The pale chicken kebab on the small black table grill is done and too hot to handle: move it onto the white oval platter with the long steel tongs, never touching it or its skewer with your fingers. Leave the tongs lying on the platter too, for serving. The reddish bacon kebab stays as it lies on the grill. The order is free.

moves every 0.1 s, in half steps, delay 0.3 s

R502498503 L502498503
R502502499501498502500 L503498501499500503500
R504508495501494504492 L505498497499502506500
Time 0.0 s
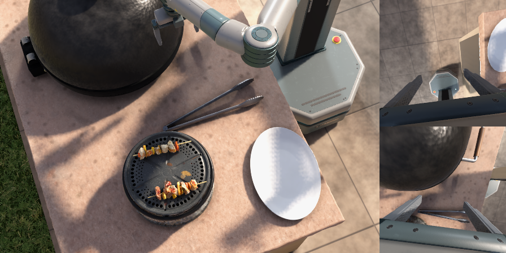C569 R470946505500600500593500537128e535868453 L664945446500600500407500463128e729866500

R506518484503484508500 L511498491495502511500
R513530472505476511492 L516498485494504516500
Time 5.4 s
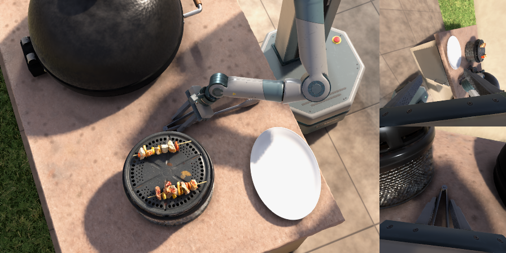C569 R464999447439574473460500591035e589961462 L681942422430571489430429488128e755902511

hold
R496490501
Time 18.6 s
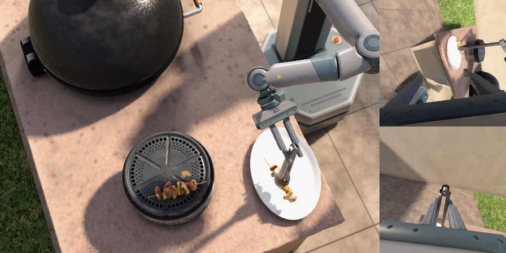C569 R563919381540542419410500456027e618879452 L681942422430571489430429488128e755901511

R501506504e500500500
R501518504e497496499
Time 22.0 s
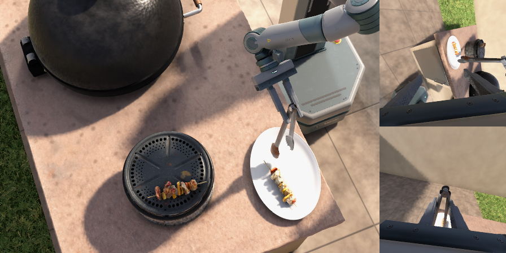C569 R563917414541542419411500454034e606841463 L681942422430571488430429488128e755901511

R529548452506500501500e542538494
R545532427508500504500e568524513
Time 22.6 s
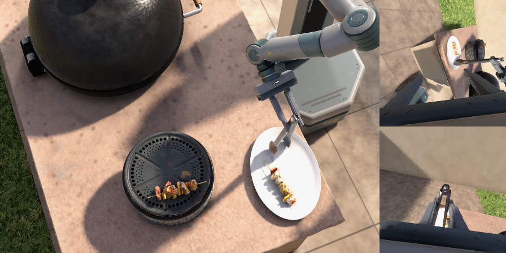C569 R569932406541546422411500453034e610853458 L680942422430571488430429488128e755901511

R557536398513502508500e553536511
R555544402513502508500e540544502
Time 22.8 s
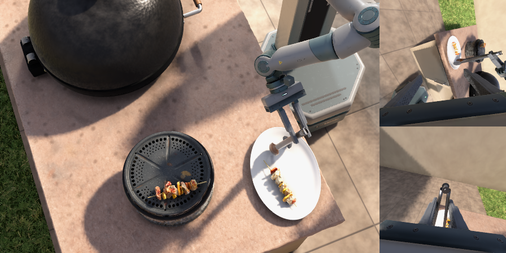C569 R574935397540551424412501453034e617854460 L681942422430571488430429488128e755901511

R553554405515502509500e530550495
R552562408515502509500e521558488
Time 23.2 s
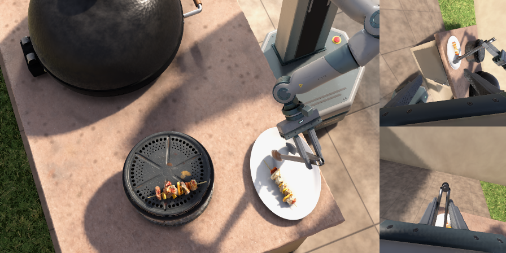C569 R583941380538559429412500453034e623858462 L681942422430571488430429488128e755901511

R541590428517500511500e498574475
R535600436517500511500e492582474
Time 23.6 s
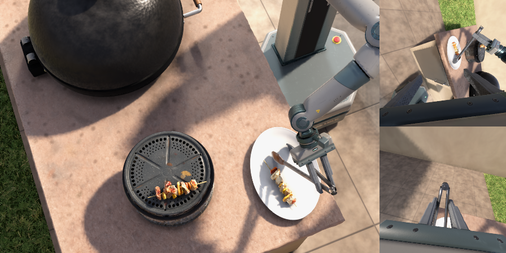C569 R593957363534570437412501453034e625871458 L681942422430571488430429488128e755901511

R516618473518502510500
R507622488519500511500
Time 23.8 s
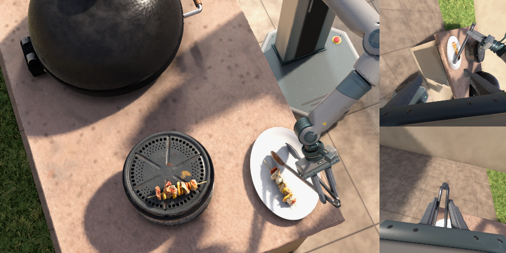C569 R595964359532573440412500453034e625875457 L681942422430571488430429488128e755901511

R496622505519500511500
R490620518517500511500
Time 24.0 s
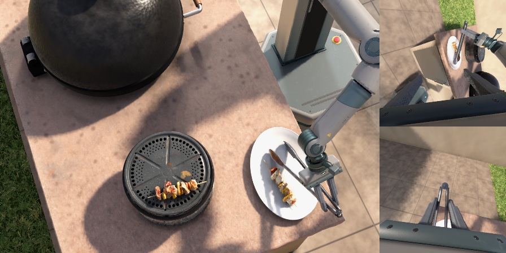C569 R598977354529578445411501454034e623885454 L681942422430571488430429488128e755901511

R487606523513502508500
R488590525509502506500
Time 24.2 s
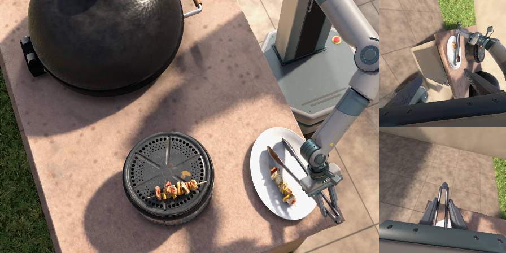C569 R598988354527582450412501453034e621893452 L681942422430571488430429488128e755901511

R488566522
R490544518
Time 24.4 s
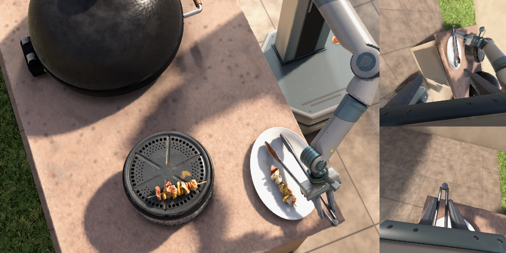C569 R597999356525585454412500453034e620900451 L681942422430571488430429488128e755901511

R495522511e487516494
R497508507e489510495
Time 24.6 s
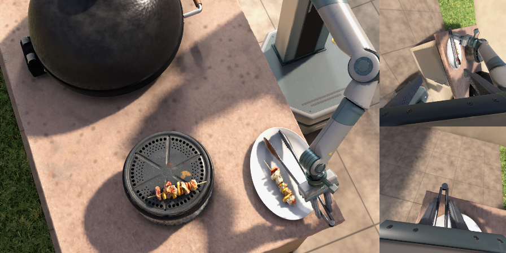C569 R596999358523587456411500454034e619905451 L681942422430571488430429488128e755901511

hold
hold
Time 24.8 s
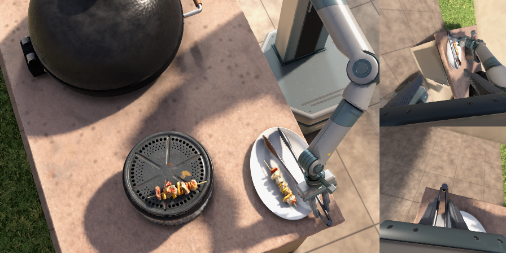C569 R595999358523587456411500454034e619906451 L681942422430571489430429488128e755901511

hold
R499496503500500500520
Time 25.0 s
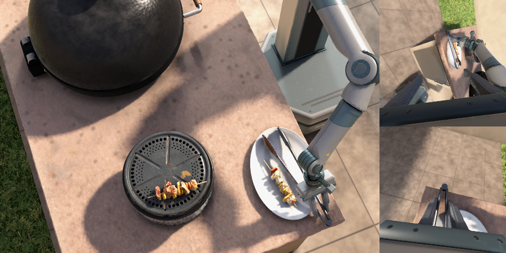C569 R595999358523587456411500454034e618906451 L681942422430571488430429488128e755901511

hold
hold
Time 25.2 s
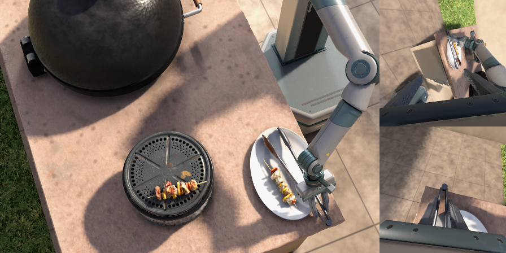C569 R595999359523587456411500454034e618906451 L681942422430571489430429488128e755901511

hold
R499496503
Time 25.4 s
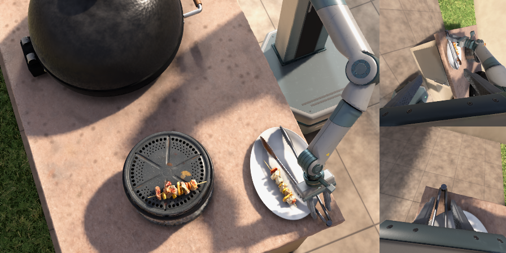C569 R595999359523587456411500454054e618906451 L681942422430571489430429488128e755901511

R499486503
R499472506
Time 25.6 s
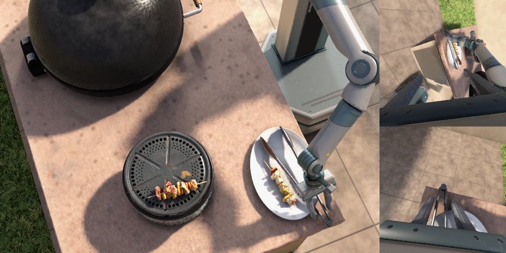C569 R595999359523587456411500454054e618906451 L681942422430571488430429488128e755901511

R499446506
R498426508500500500512
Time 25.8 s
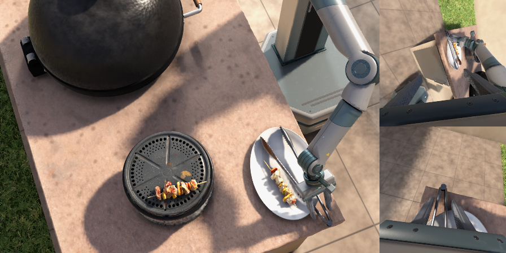C569 R595999358523587456411500454054e618906451 L681942422430571489430429488128e755901511

R500406514
R498398526500500500537e523430513
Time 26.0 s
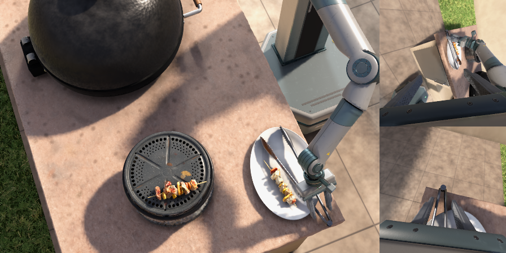C569 R595999359523587456411500454054e619903451 L681942422430571489430429488128e755901511

R496390538e527418518
R496388548500500500525
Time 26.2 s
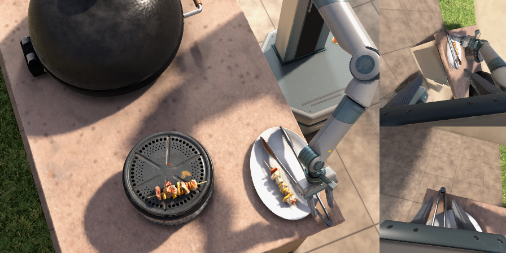C569 R595997359523587456411500454066e622898452 L681942422430571489430429488128e755901511

R496388555
R497394554502500499510
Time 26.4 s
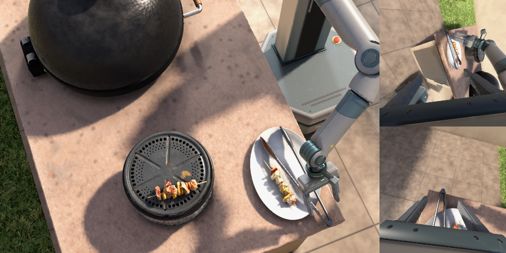C569 R595988362523586455411500454093e624890454 L681942422430571489430429488128e755901511

R498414544
R498440533
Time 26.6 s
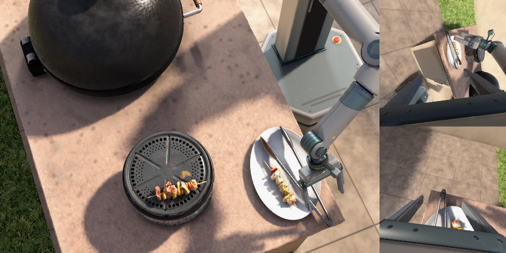C569 R595978367523586455411500454118e628882457 L681942422430571489430429488128e755901511

R498468518
hold
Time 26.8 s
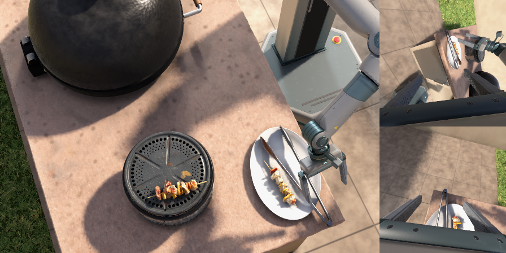C569 R595969371523586455411500454128e630876460 L681942422430571489430429488128e755901511

hold
hold
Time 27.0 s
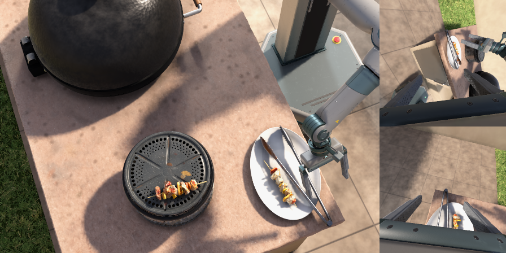C569 R595966373523586455411500454128e631874461 L681942422430571489430429488128e755901511

hold
hold
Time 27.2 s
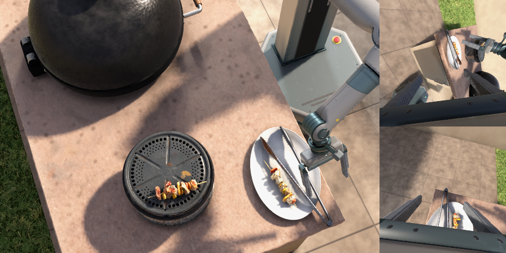C569 R594966373523587456411501454128e631873461 L681942422430571489430429488128e755901511

hold
hold
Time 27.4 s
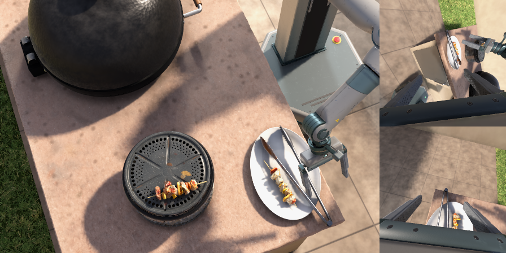C569 R594966373523587456411501454128e631873461 L681942422430571489430429488128e755901511

R499498503
hold
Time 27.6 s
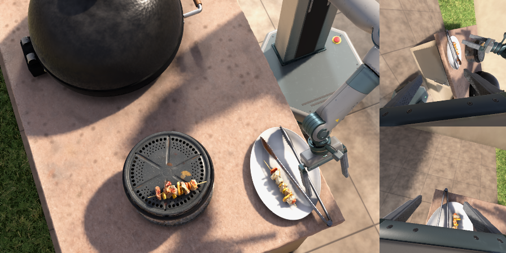C569 R594965373523587456411501454128e631873461 L681942422430571488430429488128e755901511

hold
hold
